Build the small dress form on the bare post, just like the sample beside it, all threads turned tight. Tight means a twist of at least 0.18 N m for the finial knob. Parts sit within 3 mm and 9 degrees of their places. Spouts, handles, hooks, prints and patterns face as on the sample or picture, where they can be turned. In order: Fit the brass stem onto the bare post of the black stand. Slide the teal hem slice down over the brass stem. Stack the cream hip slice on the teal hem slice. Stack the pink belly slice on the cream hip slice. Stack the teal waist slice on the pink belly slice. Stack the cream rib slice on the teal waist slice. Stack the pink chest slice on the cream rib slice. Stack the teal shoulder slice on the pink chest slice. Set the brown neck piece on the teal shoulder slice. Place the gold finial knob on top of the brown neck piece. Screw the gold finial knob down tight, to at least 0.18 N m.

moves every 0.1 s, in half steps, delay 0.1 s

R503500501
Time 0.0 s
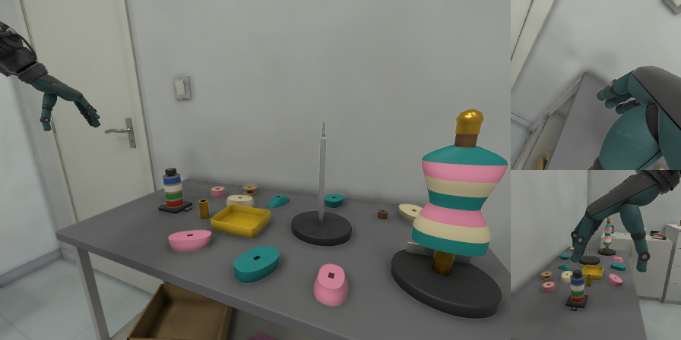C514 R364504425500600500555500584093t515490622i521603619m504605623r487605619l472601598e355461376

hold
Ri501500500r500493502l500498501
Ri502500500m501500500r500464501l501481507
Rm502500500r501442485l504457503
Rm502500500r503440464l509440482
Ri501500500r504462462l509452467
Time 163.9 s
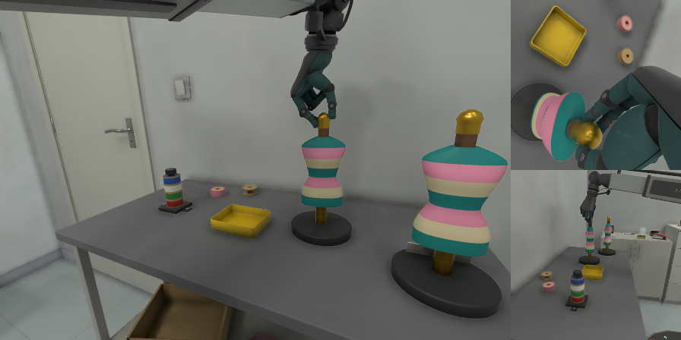C514 R537505382540589478445543571020t515526622i525563623m506560622r492530573l483531565e516451359

R508502509501608497500m500482491r500499496l501499496
R509502506499608498500
R510502505500608500500t507538481i495480493m501483491r500499496l500500497
R511502503500608500500
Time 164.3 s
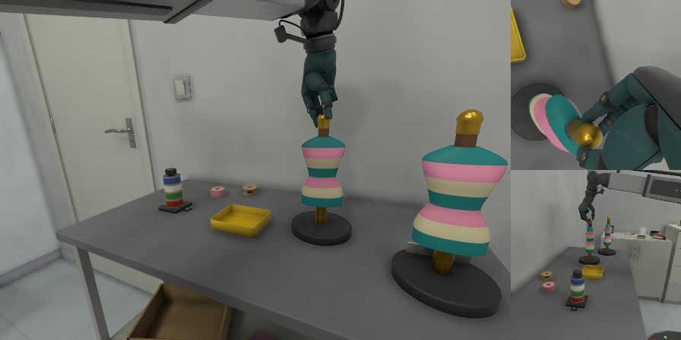C514 R538505382514588455511544589019t513526622i526562623m504559622r492529570l484530560e514451363

R512502500499606498500t508539481m502485492r500499496
R512502500499606498500r500500496l500501499
R511502498497608499500
R508502497498608501500
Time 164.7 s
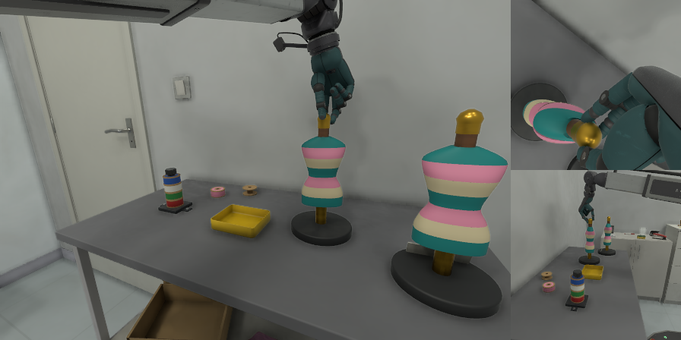C514 R539505381479588458570543556018t513526622i526562623m506558622r492528566l483530557e516451367

R505504497498608501500i494479493m499486493r500500497l501500500
R503504493498608501500
R501508494498608501500t513539480
R500510493498606501500
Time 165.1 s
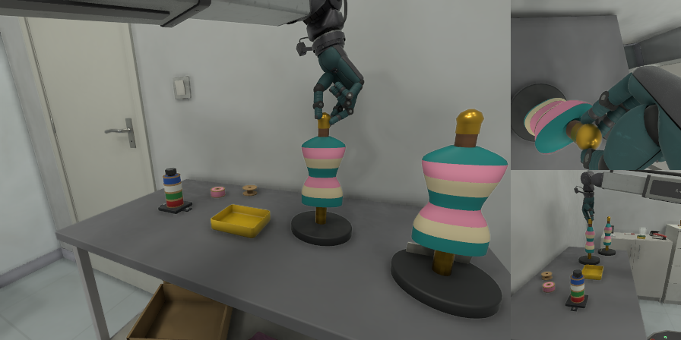C514 R539505381456588485590543491017t507527621i526560622m504558622r492528564l483531556e520451370

R498510494497586502500t518539480m501485493
R497510495497560502500
R497510499499532503500t522539480
R498510504499514503500
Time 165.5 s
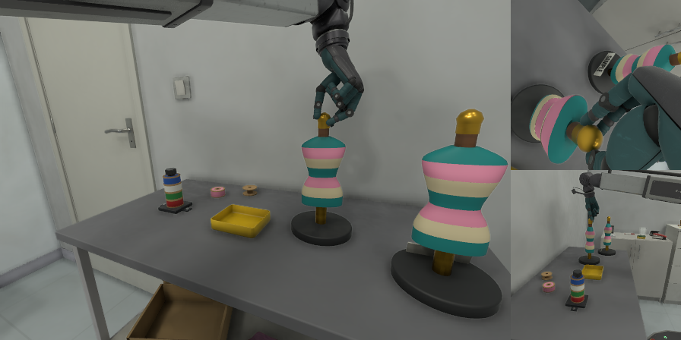C514 R539505380455589509573543446015t503528620i526558622m506558622r492528564l483531556e522451370

Rt524539479i494483493
hold
R499510506499500503500t518531488i495486495m499488495
R499508506499494503500t508511498i499495499m500496499r500500499
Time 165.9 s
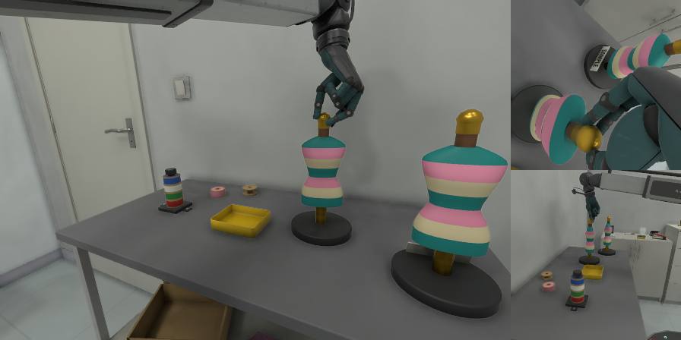C514 R539505380455589510571542444015t503528621i524559622m506558622r492528564l483531556e522451370

R500506504499488503500t501500500i502499500m500501500r500500501l500500501
R500504504500478504500t501500500i501500500r499500500l499500500
R499500506499466503500t501500500i501501500m500501500r500500499l500500499
R498498508499454503500m501502500r500500499l501500500
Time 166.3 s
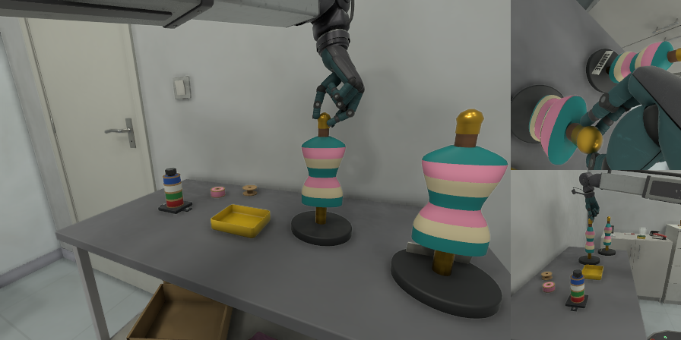C514 R539505380454588505577543453019t502525621i526559622m506559622r492528565l483531556e522451370

R498500508501448502500t501499499i500503500m501504500l501500500
R498500508501444502500t505496500i499507501m501508500r500500503l500500502
R499500506500444500500t510494500i500514500m500513500r499501506l500500509
R499500506500454500500t509495501i497515500m499512501l500500507
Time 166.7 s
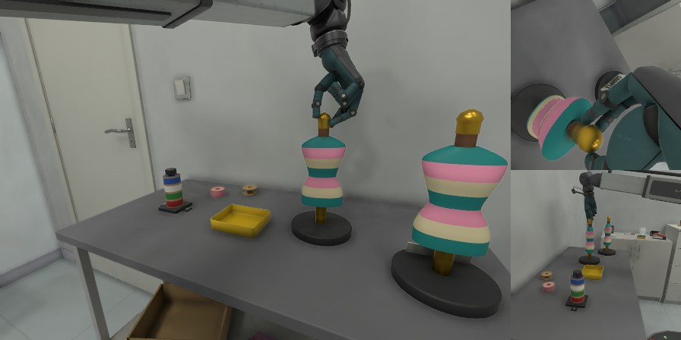C514 R539505381454588488589544484027t506523621i526565623m507566622r492528566l483531557e519451370

R499500503500468500500t506499501i498507500m499506501r499502509l500501509
R501500502500482500500t503502501i498501500m499500501
Ri500498500r500502504l500501505
Rm500499500r500501502l500501504
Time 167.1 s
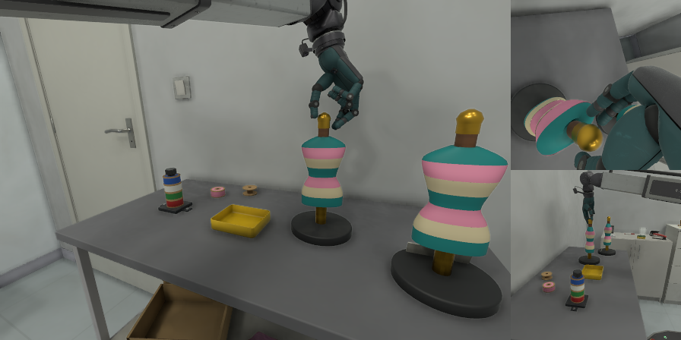C514 R539505381458588478590544503038t514521622i524575623m506574623r491530576l483531567e518451370

Rt501501500i500499500
Rt501502500i500498500m500498500r500500501l500501503
Rt501505500i500495500m500495500
Ri500495500m500495500
Rt501500500i500495500m500495500
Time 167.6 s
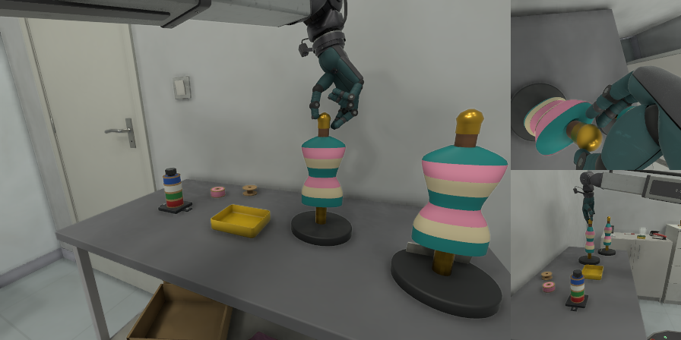C514 R539505381458588479590544503032t515523622i524571623m506570623r491531578l482532570e518451369

R501500502t500499500i500495500m500495500
Ri500495500m500495500
Ri500495500m500495500
Ri500494499m500495500
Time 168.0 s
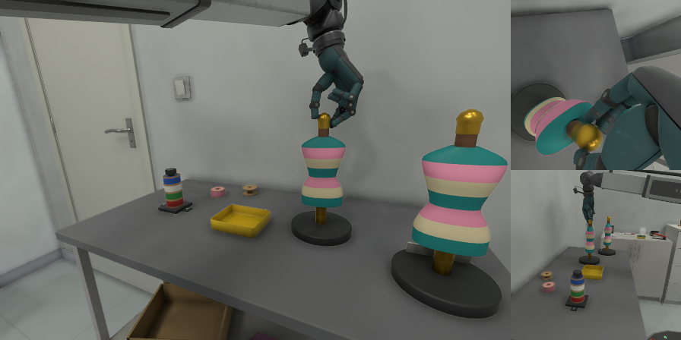C514 R539505381458588479590544503027t515522622i524565623m506564623r491531579l482532570e518451370

Ri500499500m500495500
Rm500494500
Rt501511498i499496499m500496498r500500499
Rt503525492i498488497m499491495r500499496l501500497
Rt504536486i497482495m499484491l501499496
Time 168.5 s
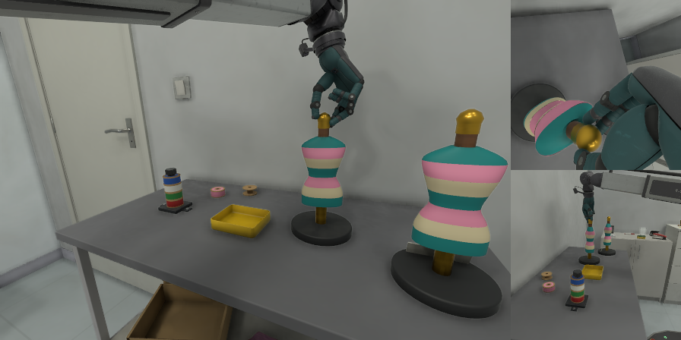C514 R539505381458588479590544503022t515524622i524563623m506560623r491531578l482532570e518451370

Rt503529489i498485496m499487493r500499496l502499496
Rt503527490r500499496l501499496
Rt503528489r500499496l501499496
Rt504529489i497486496r500499496l501499496
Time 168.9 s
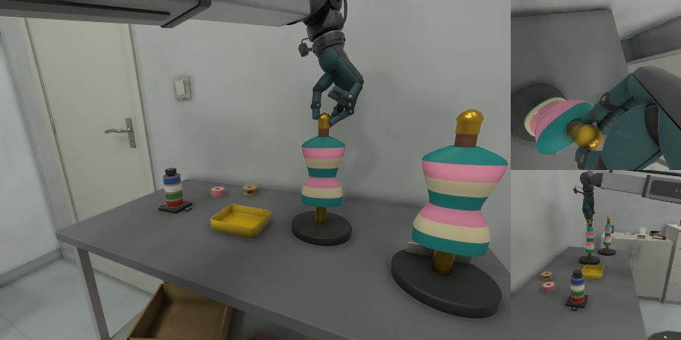C514 R539505381458588479590543503020t514525622i525561623m505559623r492530573l483531564e518451370

Rt504529488m500487493r500499496l501500496
Rt504530488i497485495m500486493r500499496l501500497
Ri497484495r500499496l500500498
Rt504531487r500499496l500500498
R500502500498502501500t504532487i496483495m500485493r500500496
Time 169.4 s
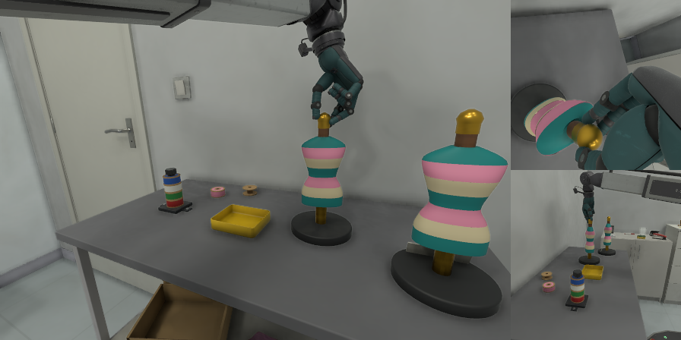C514 R539505381458588479590543503020t514525622i525562623m505559622r492528568l483530559e518451369

R500504500498512501500t504533486m500485492r500500496l500501499
R502506499500524500500t505534485i496481494m501484492l500501499
R501508494500538500500t507537482i497480493m501482490r500500497
R501510494498548501500t508538482
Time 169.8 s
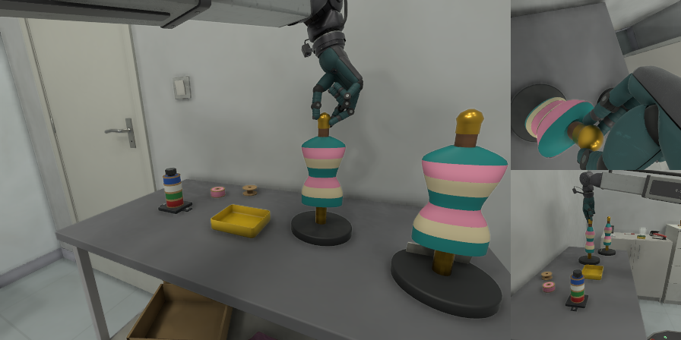C514 R539505381456588486590543488020t512524622i523561622m508559622r492528565l483531557e519451370

R501510497499552503500i497482494m497483491
R498510501501554502500i496485495
R498508497500554500500t512539482
R498508494498554501500t516539482i497484494
